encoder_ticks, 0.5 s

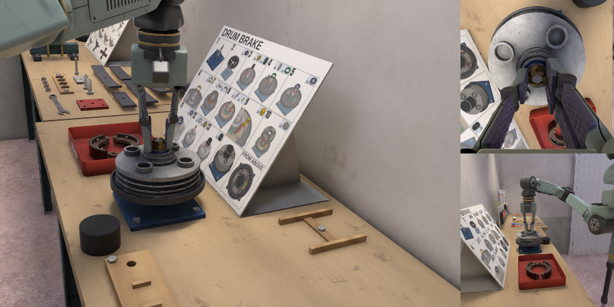R joints 57 113 -71 114 -61 97 147, 623 47 132, 0 0 -100, -100 -9 0, 21. Torso joints 567. Base. Camera 672 -670 410, 9 92 -39, 100 -7 7
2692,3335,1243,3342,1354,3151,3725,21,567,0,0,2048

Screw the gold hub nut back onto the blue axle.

2692,3335,1243,3342,1354,3152,3717,33,567,0,0,2048
